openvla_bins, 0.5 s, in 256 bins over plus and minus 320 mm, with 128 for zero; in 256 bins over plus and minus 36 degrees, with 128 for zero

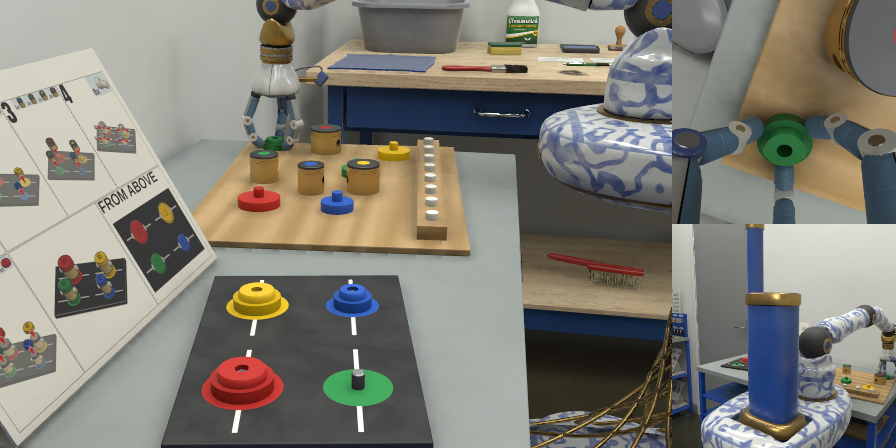R -116 -160 1544, -4 93 36, -19 34 -92, 41, tips 0 -28 146, 25 14 146, -25 14 146. Base. Camera 399, 0 -94 -34

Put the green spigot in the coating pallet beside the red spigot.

131 112 110 128 128 128 47 128 128 128 128 128 128 128 128 128 128 128 128
